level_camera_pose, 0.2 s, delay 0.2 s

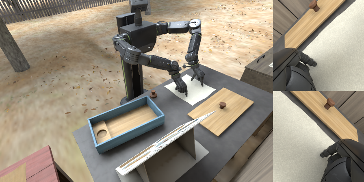R 273 699 809, 1 100 0, 57 -1 -82, 61, tips 13 -11 103, 13 89 104, 5 36 62, -8 34 55, -18 33 50. L 418 699 910, 1 100 -1, -57 1 82, 61, tips 13 11 103, 13 -89 104, 5 -36 62, -9 -34 56, -18 -33 50. Base. Camera 1510, -5 63 77, 100 8 0
R568675452501600500557499418061t500500500i500500500m500500500r500500500l500500500 L604675478501600499443501582061t500500500i500500500m500500500r500500500l500500500 B500500500

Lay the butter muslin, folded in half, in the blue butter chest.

R568676452501600499557499418061i501500500r500501500 L604676478501600499443501582061i501500500
